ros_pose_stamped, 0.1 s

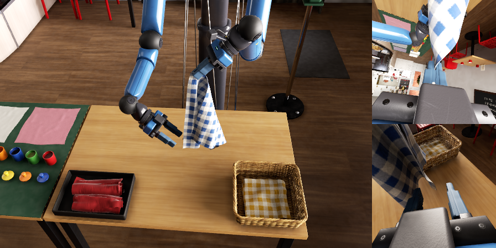R 631 -57 208, 20 84 -51, 97 -24 0, 48. L 585 24 496, 26 -70 -66, 94 35 0, 2. Base. Camera 1448 169 1156, -68 -15 -72, -18 98 -3
right_pose: {position: {x: 0.6314, y: -0.0572, z: 0.2082}, orientation: {x: -0.682, y: -0.536, z: -0.391, w: 0.307}}
right_gripper: {position: 0.0478}
left_pose: {position: {x: 0.5850, y: 0.0242, z: 0.4957}, orientation: {x: 0.521, y: 0.747, z: -0.235, w: 0.340}}
left_gripper: {position: 0.0019}
base: {forward: 0.0000, left: 0.0000, turn_left: 0.000}

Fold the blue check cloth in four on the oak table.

right_pose: {position: {x: 0.6352, y: -0.0388, z: 0.1974}, orientation: {x: -0.681, y: -0.538, z: -0.390, w: 0.309}}
left_pose: {position: {x: 0.5849, y: 0.0243, z: 0.4958}, orientation: {x: 0.521, y: 0.747, z: -0.235, w: 0.340}}
left_gripper: {position: 0.0000}
base: {forward: 0.0000, left: -0.0002, turn_left: 0.000}
